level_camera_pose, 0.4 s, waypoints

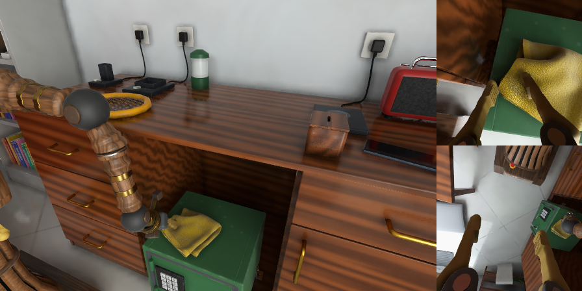R -345 285 197, 0 100 0, 37 0 93, 100. L -174 636 592, 19 78 60, 97 -22 -2, 44. Camera 1043, 1 48 88, 100 -1 0
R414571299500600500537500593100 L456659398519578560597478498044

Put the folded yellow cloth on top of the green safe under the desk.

L458657398506580560600494498042
